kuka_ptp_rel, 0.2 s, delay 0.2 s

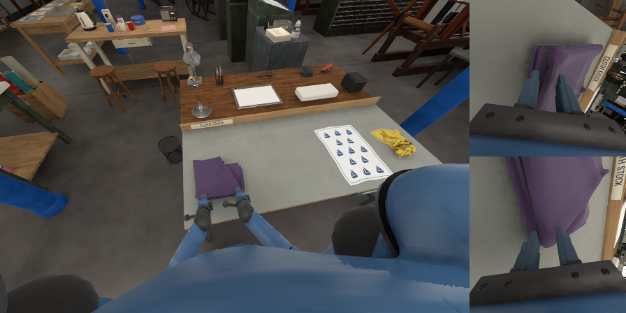R joints -30 -17 93 -37 -37 141, 443 -103 882, 74 1 -67, 67 1 74, 31. L joints -32 -16 92 -39 -40 -35, 443 95 883, 74 1 -67, 67 1 74, 30. Torso joints 840. Base. Head -11 55. Camera 101 -14 1755, 56 -11 -82, -20 -98 0

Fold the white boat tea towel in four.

R: PTP_REL {A1 -0.41, A2 -0.76, A3 1.15, A4 0.93, A5 -1.06, A6 -0.60}
L: PTP_REL {A1 -0.35, A2 -0.92, A3 1.37, A4 1.47, A5 -0.93, A6 -0.81}
